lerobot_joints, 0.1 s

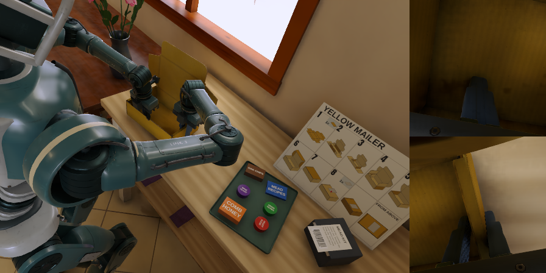R joints 84 27 -98 86 -94 78 -122, 495 -100 37, 0 2 -100, 5 -100 -2, 20. L joints 78 27 -96 102 -113 78 -100, 452 72 16, 17 0 -98, 3 -100 1, 0. Torso joints 360. Base. Camera -77 -538 773, 60 36 -71, 66 -73 18
{"right_j1.pos": 84.1, "right_j2.pos": 26.6, "right_j3.pos": -98.1, "right_j4.pos": 86.2, "right_j5.pos": -94.0, "right_j6.pos": 78.1, "right_j7.pos": -122.4, "right_grip.pos": 18, "left_j1.pos": 77.9, "left_j2.pos": 27.3, "left_j3.pos": -96.4, "left_j4.pos": 101.9, "left_j5.pos": -112.9, "left_j6.pos": 78.5, "left_j7.pos": -100.3, "left_grip.pos": 0, "t1.pos": 359.8, "forward.pos": 0.0, "left.pos": 0.0, "turn_left.pos": 0.0}

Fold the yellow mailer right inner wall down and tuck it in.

{"right_j1.pos": 84.6, "right_j2.pos": 26.4, "right_j3.pos": -98.7, "right_j4.pos": 86.0, "right_j5.pos": -94.3, "right_j6.pos": 79.4, "right_j7.pos": -122.3, "right_grip.pos": 9, "left_j1.pos": 77.0, "left_j2.pos": 27.1, "left_j3.pos": -97.0, "left_j4.pos": 101.0, "left_j5.pos": -113.6, "left_j6.pos": 77.6, "left_j7.pos": -100.5, "left_grip.pos": 0, "t1.pos": 359.0, "forward.pos": 0.0, "left.pos": 0.0, "turn_left.pos": 0.0}
